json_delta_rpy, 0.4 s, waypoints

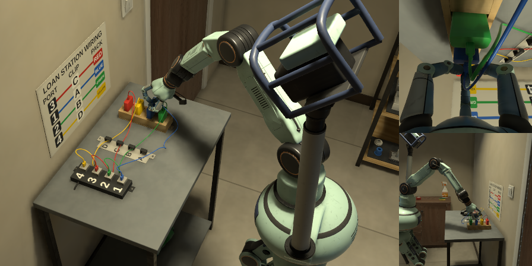R 600 -240 96, 53 3 -85, 38 89 27, 6, tips 0 -13 132, 10 9 132, -6 3 128. Base. Camera -50 1118 1435, 22 -68 -70, -93 -36 5

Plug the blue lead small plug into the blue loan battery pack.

{"arm": {"position": {"x": 1.3, "y": 1.6, "z": -3.5}, "rotation": {"roll": -0.6, "pitch": 3.9, "yaw": 0.0}, "grip": 0.00, "thumb": {"thumb_x": 0.0, "thumb_y": 6.3, "thumb_z": -3.6}, "index": {"index_x": -7.3, "index_y": -7.7, "index_z": -5.8}, "middle": {"middle_x": 1.4, "middle_y": -0.9, "middle_z": -1.4}}, "base": {"forward": 0.2, "left": 0.0, "turn_left": 0.0}}
